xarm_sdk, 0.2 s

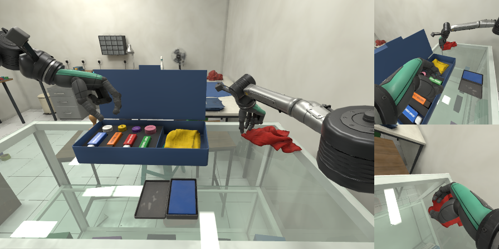R 729 -237 34, 2 1 -100, 66 -75 1, 28, tips 15 25 124, 24 68 125, 7 68 125, -10 40 66, -22 39 60. L 531 204 192, -27 -44 -86, -69 71 -15, 26, tips 15 -26 124, 24 -67 125, 7 -67 125, -10 -40 66, -21 -39 59. Base. Head 0 23. Camera 129 0 366, 89 0 -46, 0 -100 0
right.set_servo_cartesian([729.1, -237.2, 33.7, 179.6, -1.2, 41.1])
right.set_gripper_position(247)
right.move_thumb(14.9, 25.4, 124.4)
right.move_index(24.1, 68.2, 125.1)
right.move_middle(6.6, 68.3, 125.1)
right.move_ring(-9.7, 40.5, 65.8)
right.move_little(-21.6, 39.4, 59.6)
left.set_servo_cartesian([530.7, 203.9, 191.7, -170.4, -29.3, -140.5])
left.set_gripper_position(233)
left.move_thumb(14.8, -26.0, 124.4)
left.move_index(24.0, -67.5, 125.2)
left.move_middle(6.5, -67.2, 125.1)
left.move_ring(-9.7, -40.4, 65.9)
left.move_little(-21.3, -38.7, 59.2)
base.move(0.0, 0.0, 0.0)
head.move(-0.1, 23.0)

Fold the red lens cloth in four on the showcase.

right.set_servo_cartesian([727.7, -238.3, 31.5, 178.9, -1.2, 39.2])
right.set_gripper_position(245)
right.move_thumb(14.8, 25.5, 124.4)
right.move_index(24.1, 68.3, 125.0)
right.move_middle(6.6, 68.4, 125.1)
right.move_ring(-9.8, 40.6, 65.9)
right.move_little(-21.3, 39.4, 59.1)
left.set_servo_cartesian([530.6, 204.1, 191.6, -170.4, -29.3, -140.5])
left.set_gripper_position(231)
left.move_thumb(15.0, -26.0, 124.4)
left.move_ring(-9.7, -40.5, 65.5)
left.move_little(-21.0, -38.7, 59.2)
base.move(0.0, 0.1, 0.0)
